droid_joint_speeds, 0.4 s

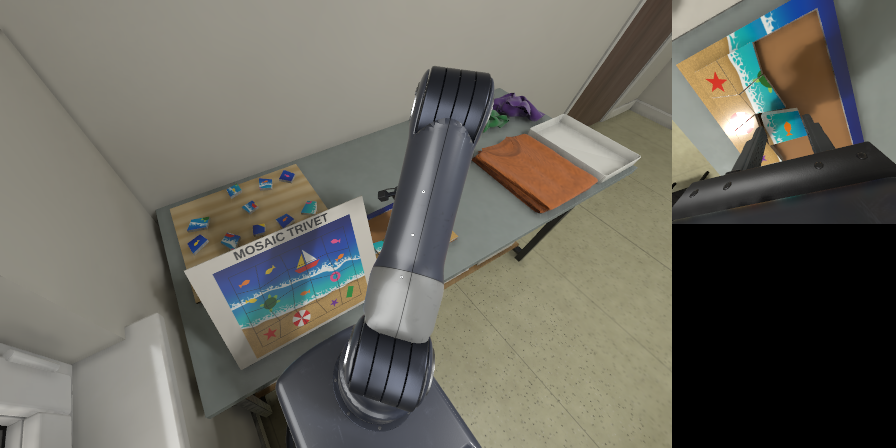R joints 46 55 86 0 40 -130, 390 -337 862, 0 0 -100, 99 -10 0, 54. Torso joints 572. Base. Head -29 53. Camera 6 116 1590, 53 -29 -80, -48 -88 0

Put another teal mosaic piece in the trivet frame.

[0.06, 0.03, 0.03, 0.01, -0.07, -0.16, 0.56, 0.000, 0.000, 0.000, 0.000, 0.00, 0.00]
